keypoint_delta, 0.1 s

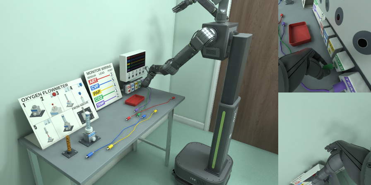R 327 26 1950, -78 34 -53, -40 40 83, 81, tips 13 -10 103, 18 89 104, 3 90 105, -11 90 102, -24 88 86. L 39 686 1725, -25 77 59, 50 -42 76, 5, tips 13 -27 104, 13 -52 105, 5 -38 53, -8 -36 47, -18 -35 42. Base. Camera 736, 1 40 92, 100 -1 0

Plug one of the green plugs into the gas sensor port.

R500500500 L499500501496501497501497504t502487496i502512495m500500500r500501500l500500500 B500500500
